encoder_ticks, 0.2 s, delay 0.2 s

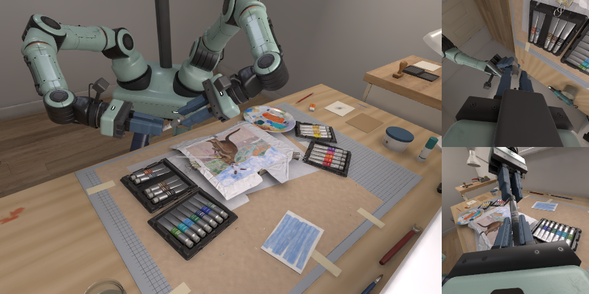R joints 11 54 42 72 32 54 -107, 445 120 177, -9 98 -16, 100 9 0, 18. L joints 5 27 -13 68 42 86 108, 439 190 211, 7 -81 -58, 74 44 -52, 21. Torso joints 230. Camera 1028 285 561, -81 -1 -59, -8 99 10
2175,2666,2531,2867,2415,2666,835,18,2104,2356,1902,2822,2528,3030,3275,21,230

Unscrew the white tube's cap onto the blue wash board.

2175,2666,2531,2867,2415,2666,834,15,2149,2353,1974,2823,2498,3016,2670,21,230
